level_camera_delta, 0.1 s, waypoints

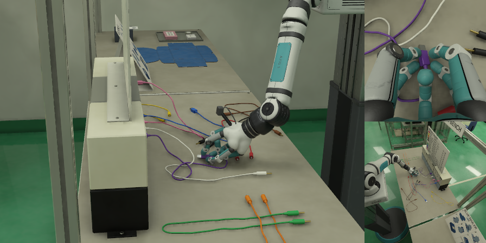R 91 700 1579, -72 65 25, 69 62 38, 26, tips 0 -25 147, 23 -7 147, 11 14 146, 13 -17 93, -17 -6 146. Base. Camera 716, 0 35 94, 100 0 0

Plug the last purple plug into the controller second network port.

R500505502500500500492t500500500i500500500m488490492r500500500l511506495 B500500500
